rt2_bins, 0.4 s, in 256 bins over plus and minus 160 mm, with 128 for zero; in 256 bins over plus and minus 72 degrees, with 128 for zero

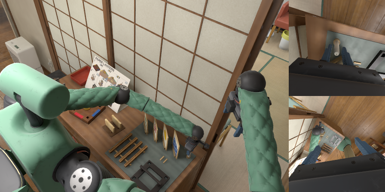R 618 -481 680, 0 0 -100, -67 -75 0, 110. L 762 -308 79, 0 0 -100, -100 0 0, 32. Camera -52 -600 1392, 53 46 -71, 69 -73 4

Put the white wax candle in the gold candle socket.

0 128 128 128 128 128 128 0 129 128 128 128 128 128 255
